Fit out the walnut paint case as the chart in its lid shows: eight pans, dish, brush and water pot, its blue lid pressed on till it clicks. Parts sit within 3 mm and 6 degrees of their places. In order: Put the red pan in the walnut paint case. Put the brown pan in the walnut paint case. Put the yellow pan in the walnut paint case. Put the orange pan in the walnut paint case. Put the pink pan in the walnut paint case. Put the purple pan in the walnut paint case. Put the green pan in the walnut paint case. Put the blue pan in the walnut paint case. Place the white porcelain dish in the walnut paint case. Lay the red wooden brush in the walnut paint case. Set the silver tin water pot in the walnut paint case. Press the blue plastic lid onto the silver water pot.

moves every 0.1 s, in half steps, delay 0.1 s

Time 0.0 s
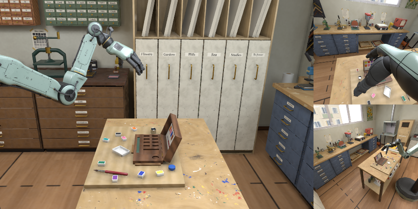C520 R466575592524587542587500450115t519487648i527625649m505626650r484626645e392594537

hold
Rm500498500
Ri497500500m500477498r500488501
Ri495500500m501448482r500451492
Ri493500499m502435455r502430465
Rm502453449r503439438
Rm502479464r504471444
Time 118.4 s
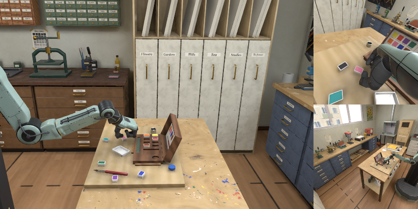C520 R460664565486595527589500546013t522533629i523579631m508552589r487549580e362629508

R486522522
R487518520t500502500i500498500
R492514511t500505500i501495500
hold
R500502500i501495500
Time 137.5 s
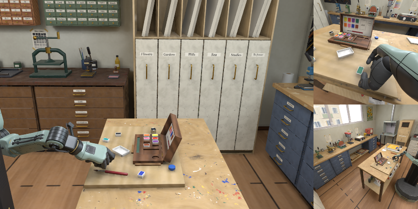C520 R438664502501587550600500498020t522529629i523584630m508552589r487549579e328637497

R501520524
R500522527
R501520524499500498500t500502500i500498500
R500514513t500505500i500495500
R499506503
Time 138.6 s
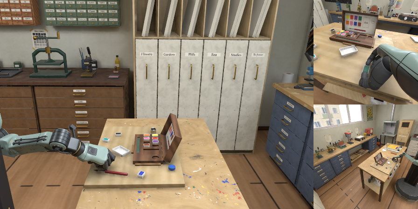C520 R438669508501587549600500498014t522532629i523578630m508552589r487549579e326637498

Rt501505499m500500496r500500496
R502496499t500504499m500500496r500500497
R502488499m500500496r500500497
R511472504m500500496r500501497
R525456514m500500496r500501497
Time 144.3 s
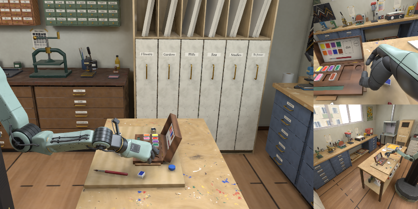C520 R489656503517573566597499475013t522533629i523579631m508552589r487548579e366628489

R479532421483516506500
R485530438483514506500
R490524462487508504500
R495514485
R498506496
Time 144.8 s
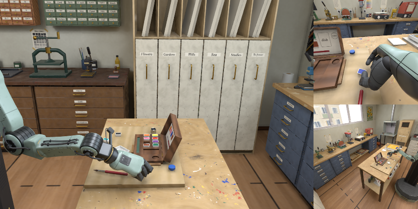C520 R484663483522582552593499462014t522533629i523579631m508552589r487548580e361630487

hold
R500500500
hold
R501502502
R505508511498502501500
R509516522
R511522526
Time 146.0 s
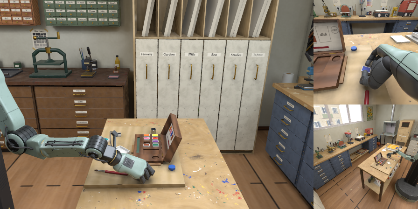C520 R486669488521583551592501462007t522537629i524575631m508552589r487548580e362629489

hold
Rt500498499i500498499
Rt500500498i500496498m500500498r500500498
Rt501502498i501495498m500500496r500500496
hold
R499496498t500505498i501495498m500500496r500500496
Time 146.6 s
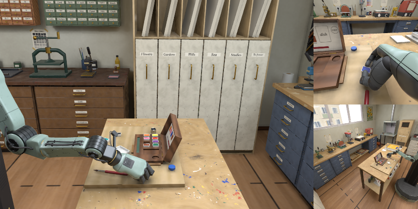C520 R486669488521583551592500462007t523536628i524572631m508553587r487549577e362629489

R502488499498502501500m500500496r500500497
R501472506498506501500m500500496r500500497
R500460518500508500500t500505498m500500496r500501497
R501454538500516500500
R501456555500526500500m500500496r500501497
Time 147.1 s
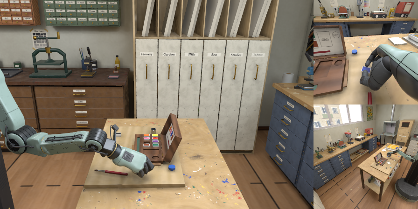C520 R487662490524584550590501456007t522537629i524572631m508553581r487549572e361630490

R500468567500532500500
R501484573500536500500m500501497r500501497
R500494576500536500500
R501498575500536500500
R502500577500536500500m500501499r500501499
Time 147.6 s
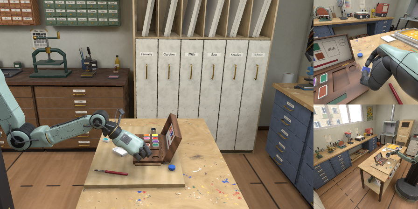C520 R487656509538584539571501430007t522537629i524572631m508554576r487551568e358631499

R502500577500536500500
R501500575500536500500
R501502575500536500500
R502500577500536500500
R502500577501536502500
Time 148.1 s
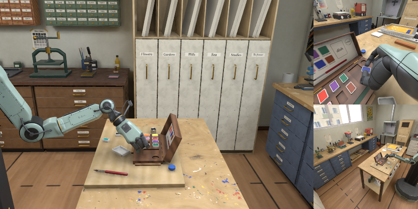C520 R489657530550583524543500409007t522537629i524572631m508554576r487551568e363628511

R501500575499536503500
R501502575498536501500
R502508568500534500500
R502516557501528502500
R499524538501518502500
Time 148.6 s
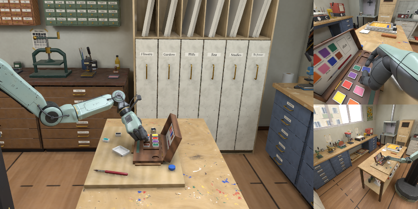C520 R490658549555583505510500400007t522537629i524572631m508554576r487551568e377617529

R499524521500510500500
R499518507
R501508502
hold
R500502500
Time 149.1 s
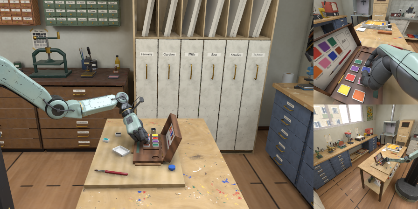C520 R490663553555583501503500400007t522537629i524572631m508554576r487551568e382611536

R499502498501500502500
hold
hold
R498500501503502501500
R499502503505504502500
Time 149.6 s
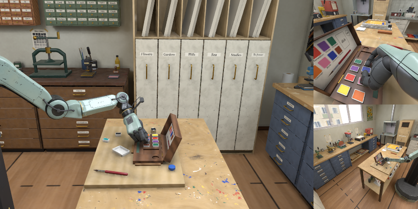C520 R489663553555584502503501400007t522537629i524572631m508554576r487551568e382611536

R499502503
R500504500
R500508500
R500508500
R500506500
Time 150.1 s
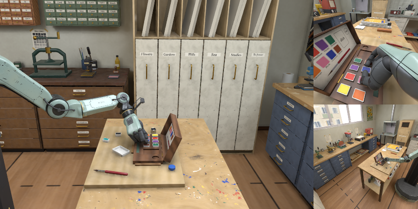C520 R489665553554584503501503400007t522537629i524572631m508554576r487551568e382610536

R500504500
hold
hold
Rt501504498i501496498
R498502501t500501500i500499500
Rt500499500i500501500
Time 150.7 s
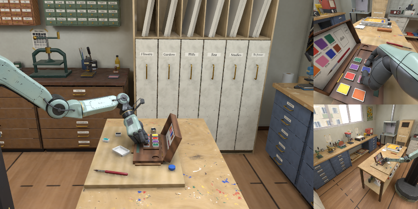C520 R489666553554584503501503400007t522537629i524572631m508554576r487551568e383610536

hold
R499502498t500499500i500502500
Rt500498500
Rt500497500i499503500
Ri499503500
R500500500t500497500i499504500
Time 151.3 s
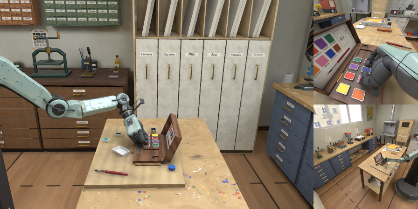C520 R489666553554584503501503400010t522535628i524573630m508554576r487551568e382610536

R502496499i500503501
R504490498i500503501
R500476496499498498500t500501500
R492464493500494496500t500503500i500501501
R480464487501488493500m500499505r500498504
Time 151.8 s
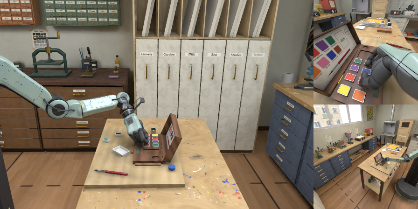C520 R490663553554584503502502400015t522532628i524577631m508554576r487551568e382611535

R471470483501484488500t500499500i499503500m500498509r500497507
R466482477500480487500t500495500i499506499m500498509r500497508
R463494474500478487500t500491502i499509499m500499508r500499507
R463500474501476488500t499489502i498510501m500500505r500500505
R463500474503476487500t496489507i497511507
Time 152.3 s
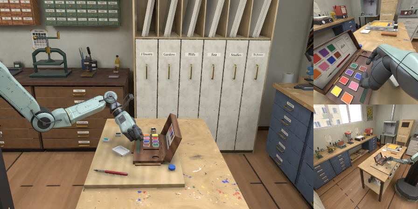C520 R482656548561578513518502402019t522529629i523583630m508552586r487548576e366624524

R460500473504476489500t496489512i497511512m500500502r500500502
R460500473502476490500t498490515i498511516
R463500474501478493500t501491512
R463502474502478495500t503492507i500508507
R463502474502476495500t502491503i500508502
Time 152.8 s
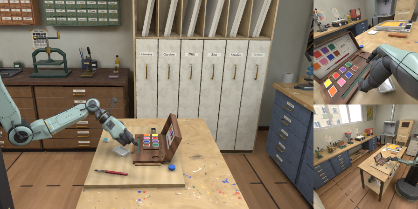C520 R471656541562573528540501408045t519512646i519601648m508552589r487548580e347634511

R463500474500476496500t503493501
R463500474501478497500
R463500474502478499500t498498500
R463506476500476500500
R465512475498478501500
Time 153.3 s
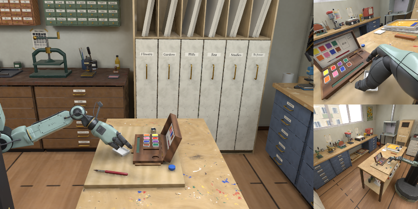C520 R460656535556571543560501420058t522503649i519609650m508552589r487548580e330636500

R469518477498480501500
R474522484498484501500
R484518490498490501500
R493512495
hold
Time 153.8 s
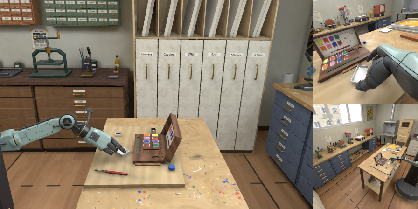C520 R452660530547572550573500431059t519503649i519609650m508552589r487548580e319636497

R499504498
hold
hold
R507508510
R516518519499498498500
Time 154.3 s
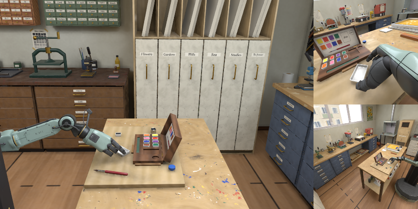C520 R452661530547572550573500431059t519503649i519609650m508552589r487548580e319636497

R520520522
R518518518t500501500i500498500
R509512509t500505500i500495500
R501506502i500495500
Rt500505500i500495500
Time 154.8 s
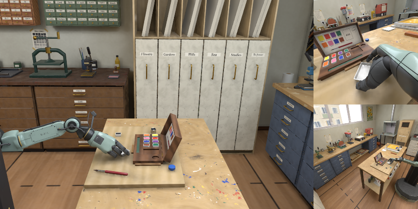C520 R456666534547572550573499432057t520504649i519607650m508552589r487548580e323637498

Rt500504500i500495499
Rt500504499
Rt500502500i501497500
R500500500t500507500i501493501m500500497r500501498
Rt500512501i501488501m500499496r500500496
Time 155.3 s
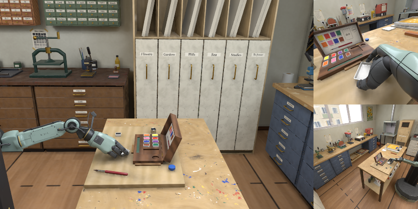C520 R456666534547572551573499432050t519508648i519602649m508552589r487548580e323637498

Rt501510500i501490500
R500496500t501511500i501489498m500500496r500500496
R501490497m500500496r500500497
R505478497500496500500m500500496r500500497
R514466497500492500500t500510500i500491499m500500496r500501497
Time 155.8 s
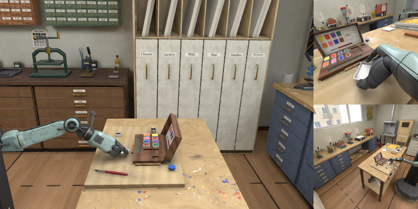C520 R456665534547572551574500432048t520509649i520601649m508552583r487549574e323637498

R530460497500484500500t500509500i500492499m500500496r500501497
R542464495500476500500t500508500i500493499r500501497
R555476493500470500500t501507500i501494500m500501498r500501498
R561486492500468500500t500506500i501494500m500502500
R563492491500466500500r500501501
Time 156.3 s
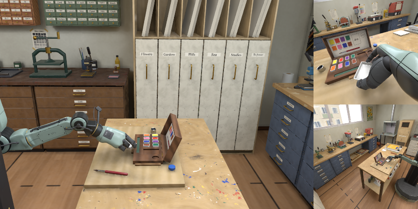C520 R467657533535572559586500449049t520509649i519601648m508552578r487550570e333636500

R563498491500464500500t500505500i500495500m500501502r500500502
R564498490500466500500m500500503
R564500490500466500500r500499502
R563500491500466500500m500499502
R563500491500468500500i501495500
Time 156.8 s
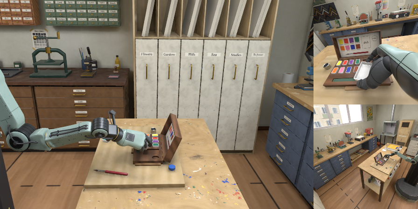C520 R484656531513572568598500481049t519509649i519602648m508553581r487550572e358631498

R555504493499472498500t501504500m500500501r500500501
R544510494497476499500
R530516497498484501500
R515516499500492500500
R504514500
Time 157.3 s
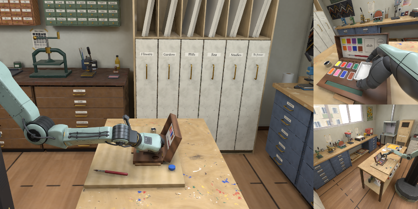C520 R495659529498572569600500504050t520508649i519602648m508553582r487550573e380621493

R500506500
hold
R498502501
hold
R500500500
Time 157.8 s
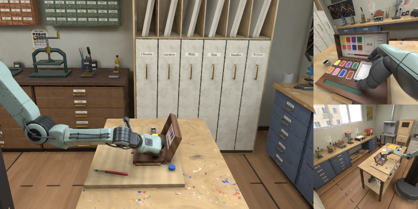C520 R495660529498572569600499504050t520508649i519602648m508553582r487550573e381620493

hold
R502502499499498503500
R503504501
R503504501
R498506501
R498506501
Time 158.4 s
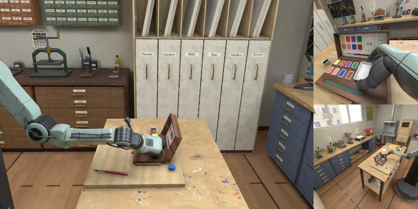C520 R496661530496573569600501505050t520508649i519602648m508553582r487550573e382619493

R497506499
R500506500
R500506500
hold
hold
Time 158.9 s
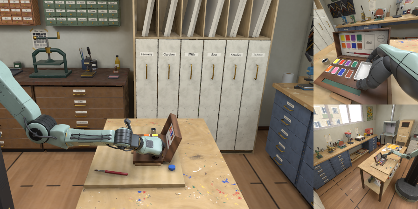C520 R496663530496573569600500505050t520508649i519601648m508553582r487550573e382619493

R500502500t499502500i500498500
Rt499500500i500499500
Rt500499500i500501501
Ri500501502
Rt500499500i500501501
Rt500498500i500502501
Rt500495500i500505500
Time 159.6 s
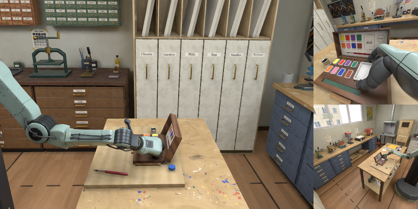C520 R496663529497573569600500505052t520507649i520603650m508553582r487550573e382619493

Ri500506500
Rt499497500i499506500
Ri499506500
R501500502i499506500
R501494502t499502500i499504500m500500507r500499507
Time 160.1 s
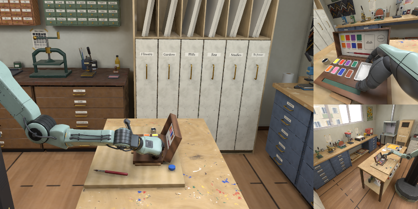C520 R495663529497573569600500505057t520502649i520605650m508553582r487550573e382619493

R500484500500498500500i500501500
R499474498500496500500t500507501i500494500m500500504r500499504
R491470491498490501500t500511501i501488500m500500496r500500497
R483474484498484501500t501512500i501487500m500500496
R480482478499478498500t500498499i500503499m500500502r500500501
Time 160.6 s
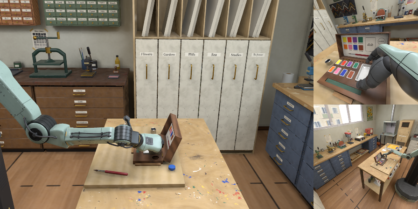C520 R494658529494573568600501509049t520509649i520601650m508553587r487548578e382619492

R479492475497474499500t500497499i500504497
R476498474496472500500t499498497i499501491
R474500475496472500500t500506491i501493487
R474498475495472498500t501511484i502491484r500500501
R475498472495472498500t502510483i502491489
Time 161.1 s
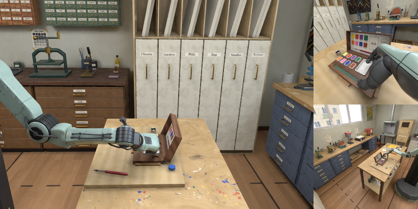C520 R487656522479575562595500532042t520513646i520595642m508553589r487548579e387615488

R476498474492472497500t502509488i502491494
R474498475491472495500t501508495i501491499
R474500475491474495500t500510499i501490500
R474498475490474494500t500507500i501495500
R474498475490472494500i501495500
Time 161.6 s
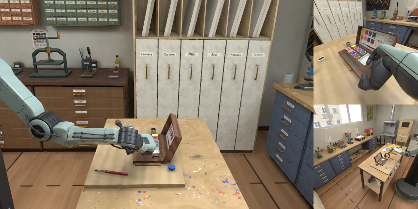C520 R480656514467581550583500555019t522528629i523580631m508553589r487548580e391611484

R474498475489472492500t500505500
R474498475488472490500t500497499i500498499
R472500476488472488500t500500498i500495498m500500499r500500498
R472498476488472488500t500500499i500499500m500500501r500500499
R474498475489472487500t500503500r500500501
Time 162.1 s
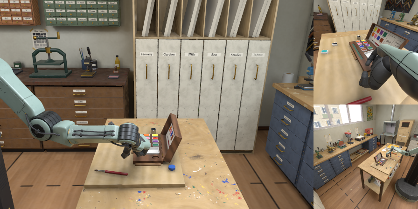C520 R472656507465588531566500575013t522532628i524575630m508553589r487548580e392610483

R474498475490472485500t500504501r500500501
R472500476489474483500t501500500i500500499
R471502477489474483500t501503499i501497498m500500498r500500498
R472504476488472481500t500502500i500501500m499500500r500500499
R472514476490472480500t500502500i500499500m500500499
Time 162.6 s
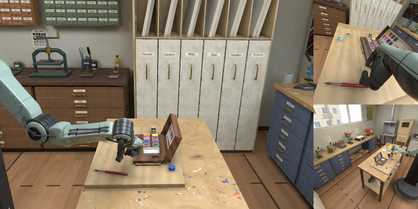C520 R465656499474596513544500590009t523536628i524574630m508553590r487548579e388614482

R472526476492474479500t500504499i500497499m500500497r500500497
R475536477494476479500t500500501i500501500m500500501r500500501
R480536481496480482500t500500501m500500501
R488528488496486488500
R493518495497492495500
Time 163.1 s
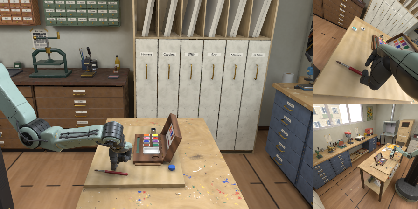C520 R458664492492600502522500598006t523538629i524574630m508553589r487548579e379620483

R497508499499498498500
hold
R500500500
hold
hold
R487510502
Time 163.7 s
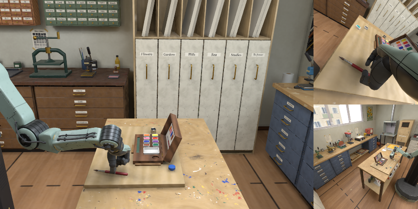C520 R458666491495600501519500598006t523538629i524575630m508553589r487548580e378620483

R475518503
R470522503
R475520503t500502500i500499501
R485516501t500505500i500496501
R497508499
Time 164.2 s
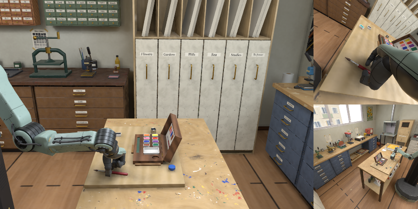C520 R452671492495600501519500598006t523538629i524575630m508553589r487548580e372624484

Ri500495500
Rt500503500i501495500
Ri500496500
Rt500500499i500499499
Rt500502497i500497497m500500498r500500498
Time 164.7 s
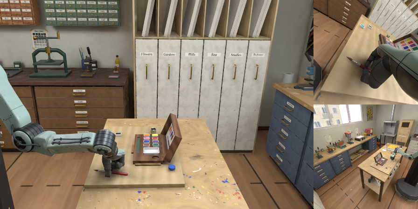C520 R452672492495600501519500598000t522543630i524569632m508553589r487548580e372624484

Rt500504496i501495496m500500496r500500496
hold
R500494500t501505498i501495498m500500496r500500496
R500486500m500500496r500500497
R504472504500504500500m500500496r500500497
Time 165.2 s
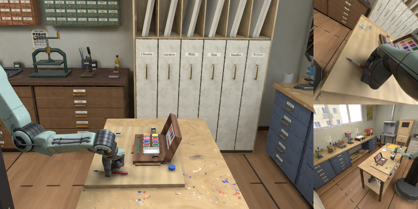C520 R452671492495600501519500598000t522543627i524569630m508553585r487548575e372624484

R506460513500510500500i501495498m500500496r500501497
R511452528500520500500
R519456542500528500500t501505498m500500496r500501497
R522470549500532500500
R524486553500536500500i501495497m500501497r500501497
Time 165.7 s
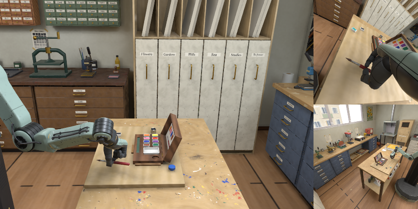C520 R455661498495600501533501594000t523543628i525568631m508553579r487550571e372625487

R525496555502538499500
R525500555502538499500
R525498555501538497500r500501499
R525500555501538497500
R525500555499538498500
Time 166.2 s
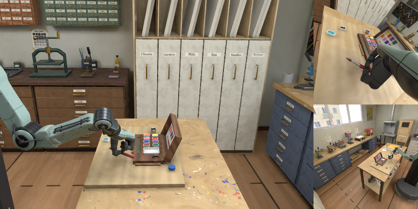C520 R462659513495600503564500577000t523543628i525568630m508554576r487551568e367627493

R525500555499538498500
R523500556501538497500
R523502556501538497500
R525500555499538498500
R525500555500536500500
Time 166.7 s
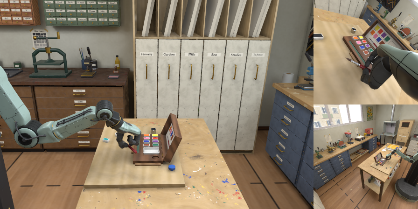C520 R469659528497600505588500548000t523543628i525568630m508554576r487551567e365629501

R523500556500536500500
R523502556499538498500
R523506551499534498500
R519514544499530498500
R512522530499520498500
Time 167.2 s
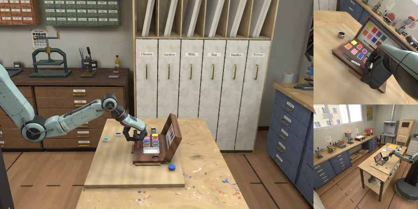C520 R476659543499600505599501515000t523543628i525568630m508554576r487551567e368627510

R508526516499512498500
R503520505
R499510503
R498504501
hold
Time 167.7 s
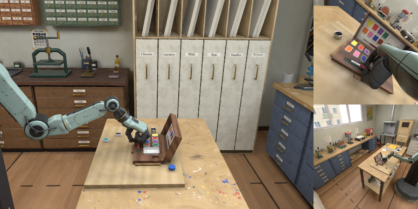C520 R478665548500600505600500504000t523543628i525568630m508554576r487551567e368626513

hold
R499504498506504499500
R501506497509506500500
R500506500
R500506500502502499500
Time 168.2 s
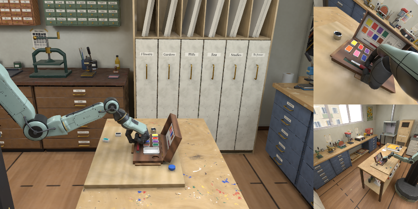C520 R478666548500600508600500502000t523543628i525568630m508554576r487551567e368626512

R500508500
R500506500
R500506500
R499506498
R499506498
